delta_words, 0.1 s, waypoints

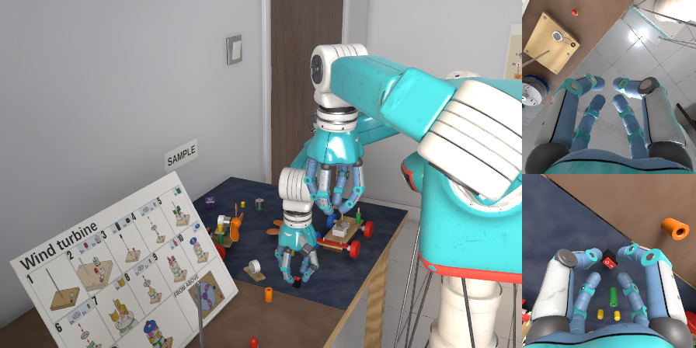R 73 654 1041, 0 100 -1, -80 1 60, 31, tips 0 -20 124, 22 0 124, 0 24 123, -24 0 123. L 110 362 781, -1 100 1, 48 0 88, 18, tips 0 16 123, 16 0 124, 0 -16 123, -16 0 124. Base. Camera 689, 0 37 93, 100 1 0

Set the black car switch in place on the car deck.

R left 1 down 9 tipaway 0 close 14t500509500i492500500m500494500r506500500 L away 1 tipaway 0 open 1t500500500i500500500m500500500r500500500 B499500500
